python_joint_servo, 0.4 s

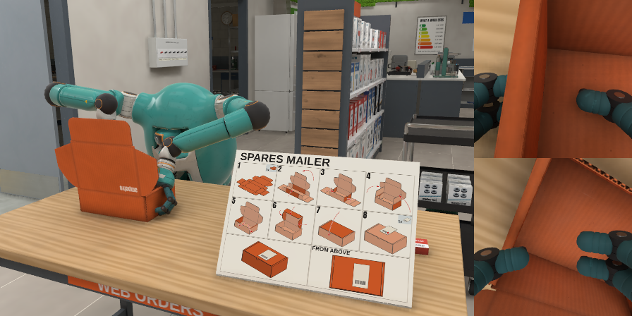R joints 123 52 -82 102 95 -82 -39, 518 -51 105, 14 3 -99, -43 90 -3, 37, tips 0 -28 130, 12 26 131, -12 27 131. L joints 109 65 -93 118 -137 65 3, 588 145 12, 63 -4 -77, -3 -100 2, 37, tips 0 27 129, 12 -26 130, -12 -27 131. Torso joints 378. Base. Camera 1725 821 501, -92 -31 -24, -32 95 -1
right.servo_j([2.154, 0.907, -1.436, 1.773, 1.661, -1.428, -0.677])
right.gripper.move(0.037)
right.move_thumb(0.000, -0.028, 0.130)
right.move_index(0.012, 0.026, 0.131)
right.move_middle(-0.012, 0.027, 0.131)
left.servo_j([1.900, 1.129, -1.619, 2.058, -2.390, 1.136, 0.052])
left.gripper.move(0.037)
left.move_thumb(0.000, 0.027, 0.129)
left.move_index(0.012, -0.026, 0.130)
left.move_middle(-0.012, -0.027, 0.131)
torso.move(0.378)
base.move(0.000, 0.000, 0.000)

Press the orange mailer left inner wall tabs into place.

right.servo_j([2.150, 0.820, -1.410, 1.671, 1.717, -1.438, -1.125])
left.servo_j([1.903, 1.132, -1.617, 2.060, -2.386, 1.136, 0.051])
torso.move(0.377)
